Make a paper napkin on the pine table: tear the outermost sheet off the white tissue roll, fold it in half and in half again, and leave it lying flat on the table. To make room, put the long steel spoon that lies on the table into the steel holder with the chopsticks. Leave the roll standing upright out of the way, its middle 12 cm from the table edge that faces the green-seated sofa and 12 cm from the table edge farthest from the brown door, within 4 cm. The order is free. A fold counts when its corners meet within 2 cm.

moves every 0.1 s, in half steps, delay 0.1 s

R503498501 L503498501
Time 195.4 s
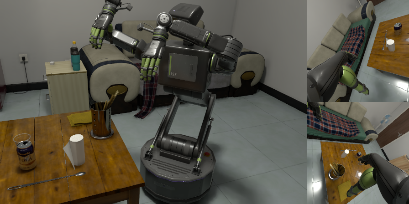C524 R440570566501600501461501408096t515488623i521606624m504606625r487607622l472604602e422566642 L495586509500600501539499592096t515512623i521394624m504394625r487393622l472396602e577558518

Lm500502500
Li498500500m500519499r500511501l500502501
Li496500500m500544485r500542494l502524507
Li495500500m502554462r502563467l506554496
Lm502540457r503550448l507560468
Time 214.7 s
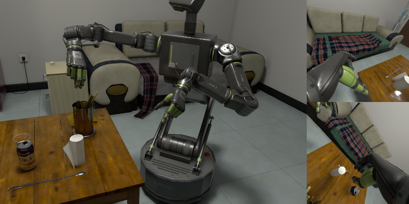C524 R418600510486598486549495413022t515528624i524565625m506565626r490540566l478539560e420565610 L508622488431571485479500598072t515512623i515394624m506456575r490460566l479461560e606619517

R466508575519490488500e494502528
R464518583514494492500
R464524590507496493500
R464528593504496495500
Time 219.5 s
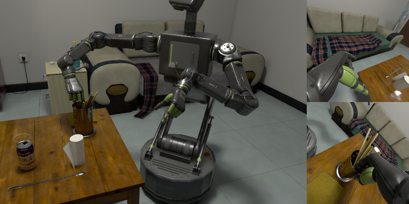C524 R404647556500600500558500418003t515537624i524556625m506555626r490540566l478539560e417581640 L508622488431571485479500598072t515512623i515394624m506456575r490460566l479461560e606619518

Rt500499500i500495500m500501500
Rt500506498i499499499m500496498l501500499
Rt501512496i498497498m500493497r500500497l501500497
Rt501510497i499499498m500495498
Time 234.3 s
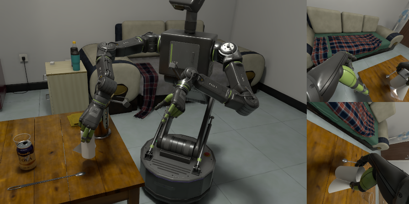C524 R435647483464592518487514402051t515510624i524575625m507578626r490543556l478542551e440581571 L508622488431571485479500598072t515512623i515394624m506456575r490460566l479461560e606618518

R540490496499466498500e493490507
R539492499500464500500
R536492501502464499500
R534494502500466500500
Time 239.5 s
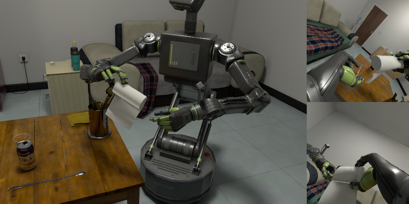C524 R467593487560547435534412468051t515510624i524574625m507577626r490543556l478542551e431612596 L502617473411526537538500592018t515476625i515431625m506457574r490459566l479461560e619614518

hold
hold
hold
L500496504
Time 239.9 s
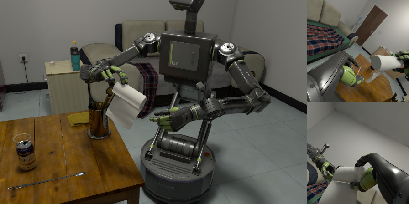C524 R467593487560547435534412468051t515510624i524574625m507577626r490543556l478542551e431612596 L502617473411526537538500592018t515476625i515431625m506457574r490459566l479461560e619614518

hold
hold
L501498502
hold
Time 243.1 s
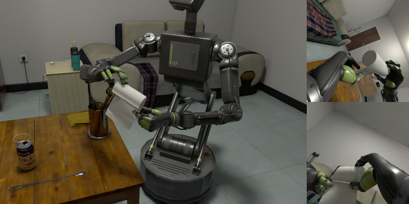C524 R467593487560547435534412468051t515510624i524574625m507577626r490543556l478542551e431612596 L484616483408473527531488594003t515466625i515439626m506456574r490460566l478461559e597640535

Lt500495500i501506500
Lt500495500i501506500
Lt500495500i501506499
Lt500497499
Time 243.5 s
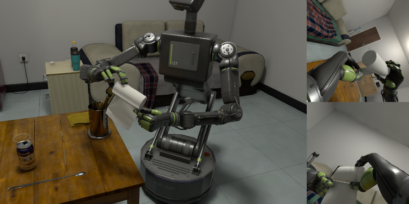C524 R467593487560547435534412468051t515510624i524574625m507577626r490543556l478542551e431612596 L484616483408473527531488594000t515460625i516446626m506456574r490460566l479461559e597640535

Lt501492497i502510497m500500498r500500499l500500499
Lt501488496i502513496m500500497r500500497l501500497
Lm500500497
Lm500500497r500500497l501499497
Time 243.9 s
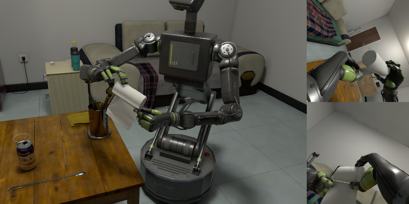C524 R467593487560547435534412468051t515510624i524574625m507577626r490543556l478542551e431612596 L484616483408473527531488594000t515461625i517448626m506456572r490460564l479461557e597640535

Li502512496m500500497r500500497
Lm500500497l500500498
Lm500500497r500500497l500500498
Lm500500497l500500498
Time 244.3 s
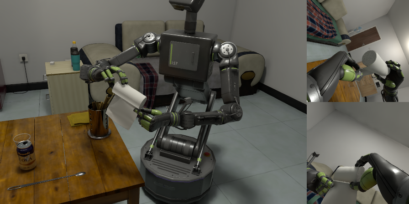C524 R467593487560547435534412468051t515510624i524574625m507577626r490543556l478542551e431612596 L484616483408473527531488594000t516461625i517448626m506456568r491460560l479460555e597640535

Lm500500497r500499497l500499498
Lm500500497l500499498
hold
Lm500499498r499499499l500499499
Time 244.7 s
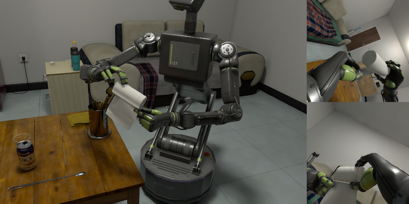C524 R467593487560547435534412468051t515510624i524574625m507577626r490543556l478542551e431612596 L484616483408473527531488594000t516461625i518448626m506456564r491459557l479459552e597640535

hold
Lr499499499
L501498502r500498499
L501500502501500502500
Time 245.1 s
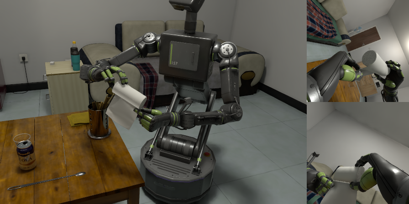C524 R467593487560547435534412468051t515510624i524574625m507577626r490543556l478542551e431612596 L484616483408473527531488594000t516461625i518448626m506455563r490458556l478458551e597640535

L499504503500500504500
L499506503500500504500
L498504504503500505500
L499504503503500505500
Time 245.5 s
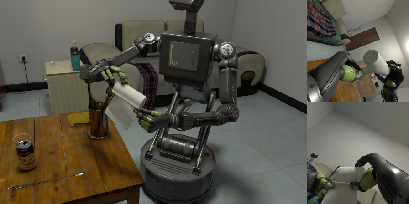C524 R467593487560547435534412468051t515510624i524574625m507577626r490543556l478542551e431612596 L484618483408470527532489594000t516461625i518448626m506455563r490457556l478458551e595642538

L499506503501500506500
L499508503501500506500
L500506504503500505500
L500506504503500505500
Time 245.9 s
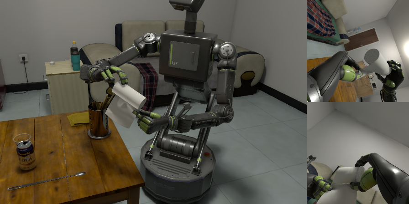C524 R467593487560547435534412468051t515510624i524574625m507577626r490543556l478542551e431612596 L483619484410466527532488594000t516461625i518448626m506455563r490457556l478458551e590645543

L499506503
L498504501499500503500
L501500502
L501500502501498502500
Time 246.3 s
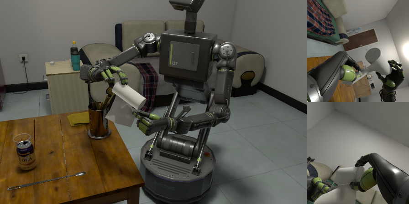C524 R467593487560547435534412468051t515510624i524574625m507577626r490543556l478542551e431612596 L482620484411463527533488594000t516461625i518448626m506455563r490457556l478458551e587647546

hold
L503498501500500500500
hold
hold
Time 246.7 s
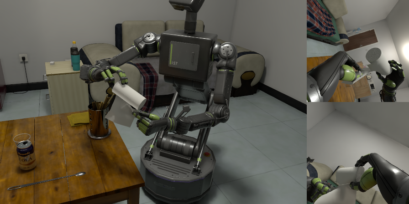C524 R467593487560547435534412468051t515510624i524574625m507577626r490543556l478542551e431612596 L482620484411463526532488594000t516461625i518448626m506455563r490457556l478458551e587647546

hold
hold
hold
hold
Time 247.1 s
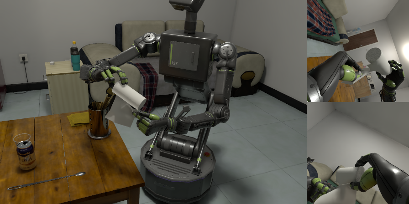C524 R467593487560547435534412468051t515510624i524574625m507577626r490543556l478542551e431612596 L482621484411463526532488594000t516461625i518448626m506455563r490457556l478458551e587647546

hold
hold
hold
hold
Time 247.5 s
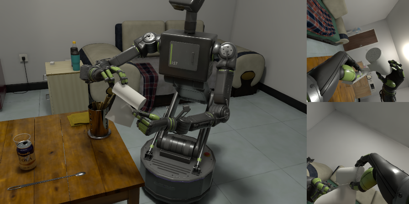C524 R467593487560547435534412468051t515510624i524574625m507577626r490543556l478542551e431612596 L482621484411463526532488594000t516461625i518448626m506455563r490457556l478458551e587647546

hold
hold
hold
hold
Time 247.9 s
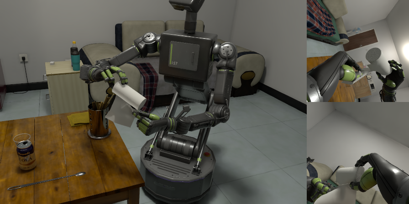C524 R467593487560547435534412468051t515510624i524574625m507577626r490543556l478542551e431612596 L482621484411463526532488594000t516461625i518448626m506455563r490457556l478458551e587647546

hold
hold
hold
hold
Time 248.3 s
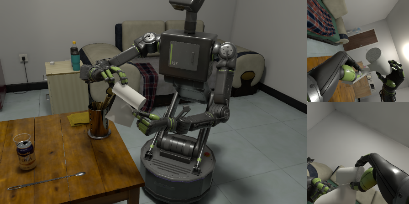C524 R467593487560547435534412468051t515510624i524574625m507577626r490543556l478542551e431612596 L482621484411463526532488594000t516461625i518448626m506455563r490457556l478458551e587647546

hold
hold
hold
hold
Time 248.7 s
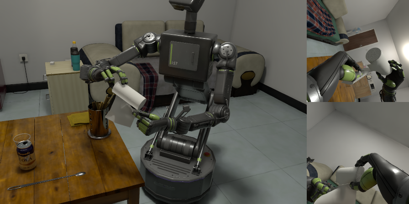C524 R467593487560547435534412468051t515510624i524574625m507577626r490543556l478542551e431612596 L482621484411463526532488594000t516461625i518448626m506455563r490457556l478458551e587647546

hold
hold
hold
hold
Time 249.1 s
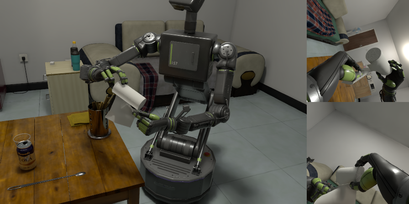C524 R467593487560547435534412468051t515510624i524574625m507577626r490543556l478542551e431612596 L482621484411463526532488594000t516461625i518448626m506455563r490457556l478458551e587647546

hold
hold
hold
hold
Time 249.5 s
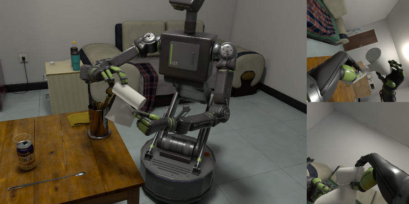C524 R467593487560547435534412468051t515510624i524574625m507577626r490543556l478542551e431612596 L482621484411463526532488594000t516461625i518448626m506455563r490457556l478458551e587647546

hold
hold
hold
hold
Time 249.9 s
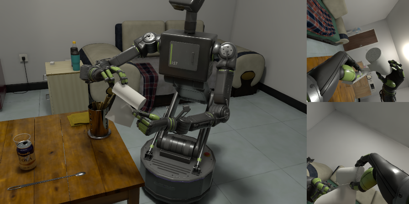C524 R467593487560547435534412468051t515510624i524574625m507577626r490543556l478542551e431612596 L482621484411463526532488594000t516461625i518448626m506455563r490457556l478458551e587647546

hold
hold
hold
hold
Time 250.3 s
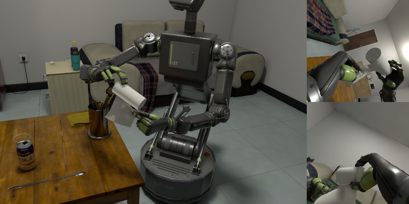C524 R467593487560547435534412468051t515510624i524574625m507577626r490543556l478542551e431612596 L482621484411463526532488594000t516461625i518448626m506455563r490457556l478458551e587647546

hold
hold
hold
hold
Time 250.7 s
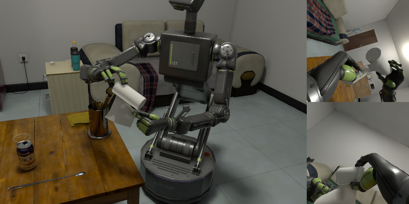C524 R467593487560547435534412468051t515510624i524574625m507577626r490543556l478542551e431612596 L482621484411463526532488594000t516461625i518448626m506455563r490457556l478458551e587647546

hold
hold
hold
hold
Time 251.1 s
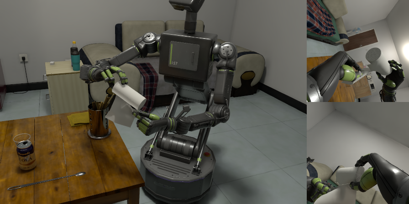C524 R467593487560547435534412468051t515510624i524574625m507577626r490543556l478542551e431612596 L482621484411463526532488594000t516461625i518448626m506455563r490457556l478458551e587647546

hold
hold
hold
hold
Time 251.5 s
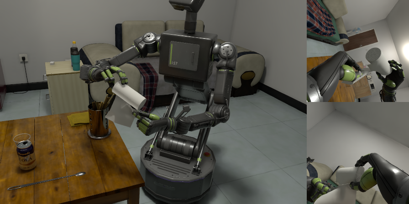C524 R467593487560547435534412468051t515510624i524574625m507577626r490543556l478542551e431612596 L482621484411463526532488594000t516461625i518448626m506455563r490457556l478458551e587647546

hold
hold
hold
hold
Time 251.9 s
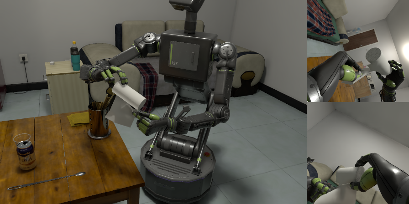C524 R467593487560547435534412468051t515510624i524574625m507577626r490543556l478542551e431612596 L482621484411463526532488594000t516461625i518448626m506455563r490457556l478458551e587647546

hold
hold
hold
hold
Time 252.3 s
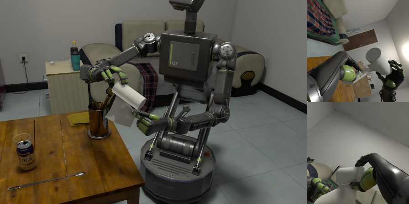C524 R467593487560547435534412468051t515510624i524574625m507577626r490543556l478542551e431612596 L482621484411463526532488594000t516461625i518448626m506455563r490457556l478458551e587647546

hold
hold
hold
hold
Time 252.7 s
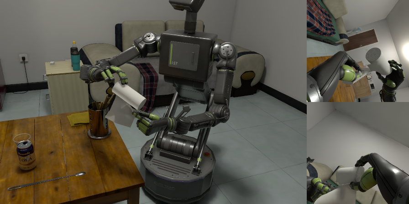C524 R467593487560547435534412468051t515510624i524574625m507577626r490543556l478542551e431612596 L482621484411463526532488594000t516461625i518448626m506455563r490457556l478458551e587647546

hold
hold
hold
hold
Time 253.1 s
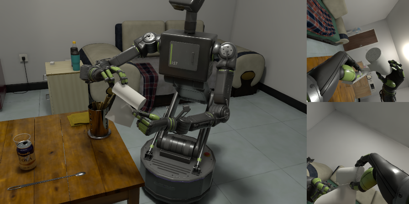C524 R467593487560547435534412468051t515510624i524574625m507577626r490543556l478542551e431612596 L482621484411463526532488594000t516461625i518448626m506455563r490457556l478458551e587647546

hold
hold
hold
hold
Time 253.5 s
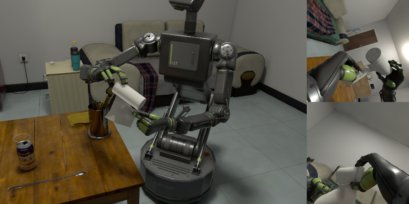C524 R467593487560547435534412468051t515510624i524574625m507577626r490543556l478542551e431612596 L482621484411463526532488594000t516461625i518448626m506455563r490457556l478458551e587647546

hold
hold
hold
hold
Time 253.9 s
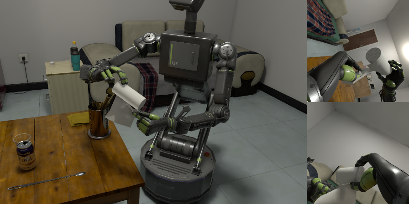C524 R467593487560547435534412468051t515510624i524574625m507577626r490543556l478542551e431612596 L482621484411463526532488594000t516461625i518448626m506455563r490457556l478458551e587647546

hold
hold
hold
hold
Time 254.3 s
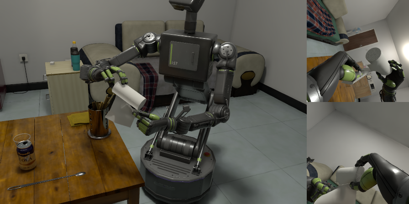C524 R467593487560547435534412468051t515510624i524574625m507577626r490543556l478542551e431612596 L482621484411463526532488594000t516461625i518448626m506455563r490457556l478458551e587647546

hold
hold
hold
hold
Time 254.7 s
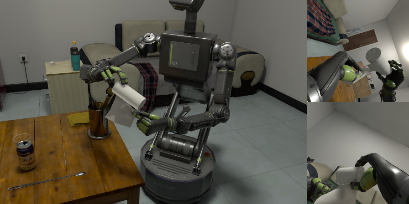C524 R467593487560547435534412468051t515510624i524574625m507577626r490543556l478542551e431612596 L482621484411463526532488594000t516461625i518448626m506455563r490457556l478458551e587647546

hold
hold
hold
hold
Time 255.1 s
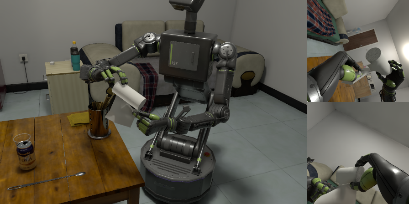C524 R467593487560547435534412468051t515510624i524574625m507577626r490543556l478542551e431612596 L482621484411463526532488594000t516461625i518448626m506455563r490457556l478458551e587647546

hold
hold
hold
hold
